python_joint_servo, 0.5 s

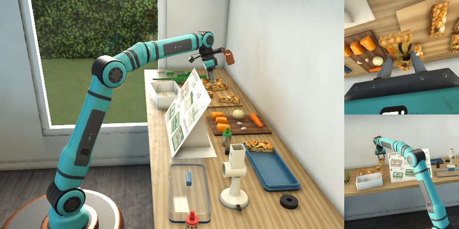R joints -67 21 67 -8 80 34, 424 773 173, 20 14 -97, -55 83 0, 46. Base. Camera 1036 -806 761, -43 79 -43, 88 48 1
arm.servo_j([-1.167, 0.370, 1.162, -0.137, 1.399, 0.592])
arm.gripper.move(0.046)
base.move(0.000, 0.000, 0.000)

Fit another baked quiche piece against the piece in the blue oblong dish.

arm.servo_j([-1.079, 0.330, 1.129, -0.119, 1.461, 0.494])
arm.gripper.move(0.044)
